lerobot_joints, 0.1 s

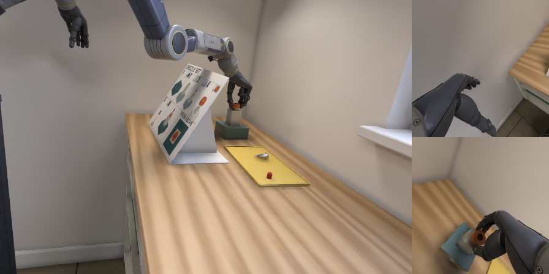R joints 12 44 -5 43 -14 -53 31, 674 -339 973, 0 1 -100, 84 -54 0, 29, tips 13 25 124, 24 69 125, 6 68 125, -10 42 56, -22 41 52. L joints 62 43 -93 131 11 -109 70, 387 200 1131, 0 -1 -100, -91 -42 0, 96, tips 15 12 123, 21 -106 124, 4 -106 125, -13 -107 122, -28 -104 102. Torso joints 789. Base. Camera -421 -699 1184, 88 38 -30, 43 -90 12
{"right_j1.pos": 11.8, "right_j2.pos": 43.9, "right_j3.pos": -5.3, "right_j4.pos": 42.7, "right_j5.pos": -13.7, "right_j6.pos": -53.4, "right_j7.pos": 30.8, "right_grip.pos": 30, "right_thumb_x.pos": 13.3, "right_thumb_y.pos": 24.7, "right_thumb_z.pos": 124.3, "right_index_x.pos": 23.7, "right_index_y.pos": 68.6, "right_index_z.pos": 125.1, "right_middle_x.pos": 6.2, "right_middle_y.pos": 68.2, "right_middle_z.pos": 124.7, "right_ring_x.pos": -10.3, "right_ring_y.pos": 42.1, "right_ring_z.pos": 56.1, "right_little_x.pos": -21.6, "right_little_y.pos": 40.7, "right_little_z.pos": 51.6, "left_j1.pos": 61.8, "left_j2.pos": 43.4, "left_j3.pos": -92.8, "left_j4.pos": 131.2, "left_j5.pos": 11.2, "left_j6.pos": -108.5, "left_j7.pos": 69.9, "left_grip.pos": 100, "left_thumb_x.pos": 15.1, "left_thumb_y.pos": 12.0, "left_thumb_z.pos": 123.1, "left_index_x.pos": 21.1, "left_index_y.pos": -105.7, "left_index_z.pos": 124.2, "left_middle_x.pos": 4.0, "left_middle_y.pos": -106.2, "left_middle_z.pos": 125.3, "left_ring_x.pos": -12.5, "left_ring_y.pos": -106.9, "left_ring_z.pos": 121.5, "left_little_x.pos": -28.1, "left_little_y.pos": -104.4, "left_little_z.pos": 102.2, "t1.pos": 788.7, "forward.pos": 0.0, "left.pos": 0.0, "turn_left.pos": 0.0}

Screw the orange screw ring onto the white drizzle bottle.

{"right_j1.pos": 6.4, "right_j2.pos": 50.1, "right_j3.pos": -4.6, "right_j4.pos": 32.3, "right_j5.pos": -28.5, "right_j6.pos": -61.3, "right_j7.pos": 61.9, "right_grip.pos": 15, "right_thumb_x.pos": 15.3, "right_thumb_y.pos": 36.9, "right_thumb_z.pos": 121.9, "right_index_x.pos": 22.7, "right_index_y.pos": 62.0, "right_index_z.pos": 124.0, "right_middle_x.pos": 6.0, "right_middle_y.pos": 63.3, "right_middle_z.pos": 123.3, "right_ring_x.pos": -10.1, "right_ring_y.pos": 42.0, "right_ring_z.pos": 56.2, "right_little_x.pos": -21.3, "right_little_y.pos": 41.1, "right_little_z.pos": 51.3, "left_j1.pos": 61.8, "left_j2.pos": 43.4, "left_j3.pos": -92.7, "left_j4.pos": 131.2, "left_j5.pos": 11.2, "left_j6.pos": -108.5, "left_j7.pos": 69.9, "left_grip.pos": 100, "left_thumb_x.pos": 15.1, "left_thumb_y.pos": 12.0, "left_thumb_z.pos": 123.1, "left_index_x.pos": 21.1, "left_index_y.pos": -105.7, "left_index_z.pos": 124.2, "left_middle_x.pos": 4.0, "left_middle_y.pos": -106.2, "left_middle_z.pos": 125.3, "left_ring_x.pos": -12.5, "left_ring_y.pos": -106.9, "left_ring_z.pos": 121.5, "left_little_x.pos": -28.1, "left_little_y.pos": -104.4, "left_little_z.pos": 102.2, "t1.pos": 788.6, "forward.pos": 0.1, "left.pos": 0.0, "turn_left.pos": 0.0}
